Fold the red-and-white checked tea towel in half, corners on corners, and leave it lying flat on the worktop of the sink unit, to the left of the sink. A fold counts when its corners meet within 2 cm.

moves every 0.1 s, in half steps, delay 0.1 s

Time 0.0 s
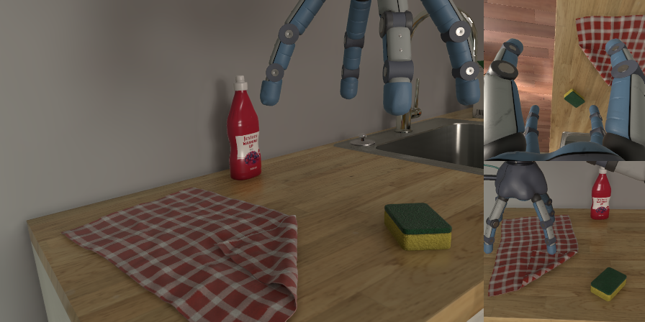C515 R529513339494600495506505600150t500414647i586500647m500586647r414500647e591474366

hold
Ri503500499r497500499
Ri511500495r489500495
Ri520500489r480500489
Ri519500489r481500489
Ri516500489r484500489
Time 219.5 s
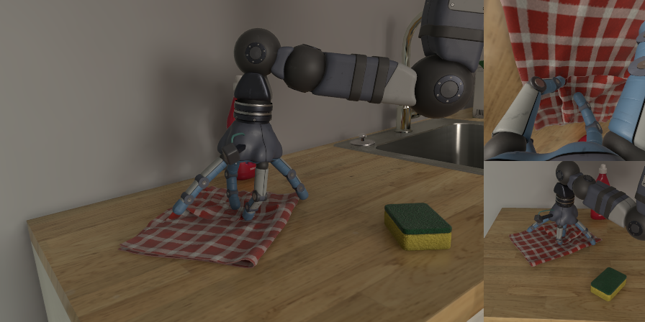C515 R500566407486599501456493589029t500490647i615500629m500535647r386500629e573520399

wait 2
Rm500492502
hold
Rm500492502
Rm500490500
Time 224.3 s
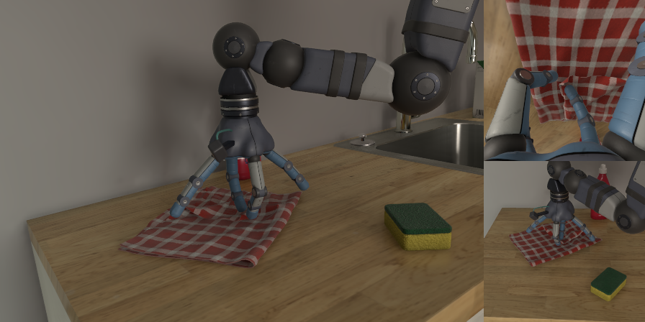C515 R500564406498600500458499591029t500467646i615500629m500512647r386500629e565518400

hold
hold
hold
R495494508500498498500
R487488521500496496500
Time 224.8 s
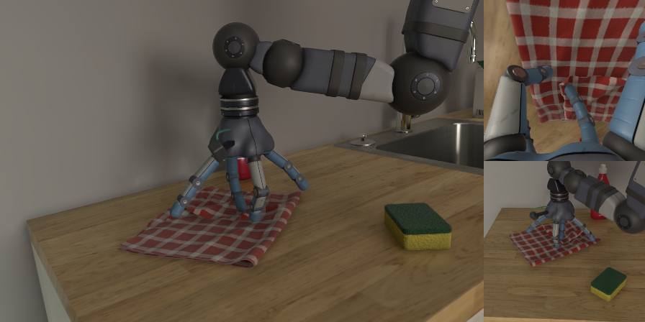C515 R499563407499600500457500590031t500465647i615500629m500512647r386500629e564518400

R482490529500494496500
R484498529500492494500
R482502531500492494500
R480504531500494496500
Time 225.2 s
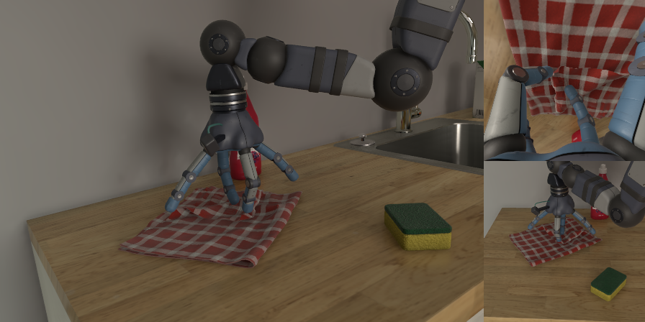C515 R495563413503600499453502588031t500465647i615500629m500512647r386500629e558516402

R486512525500496496500
R491520515500496496500
R495524508
R498522502
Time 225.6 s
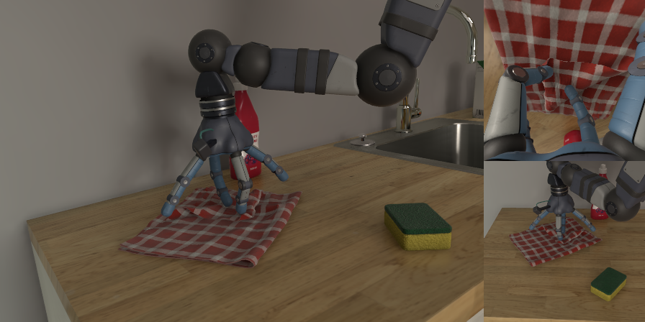C515 R493566417506600499451504587031t500465647i615500629m500512647r386500629e554515404

R500514500
hold
hold
hold
Rt500480500
